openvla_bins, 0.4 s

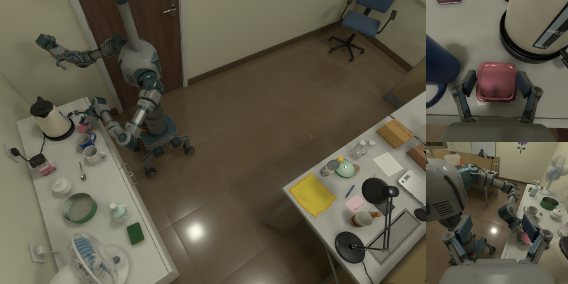R -802 -448 1319, 79 61 -4, -52 65 -55, 96. L -828 -88 1464, -63 68 37, -55 -73 40, 81. Base. Camera 1398, 7 -52 -85

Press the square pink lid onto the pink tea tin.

128 128 128 128 128 128 255 133 97 75 128 128 128 188 128 128 128
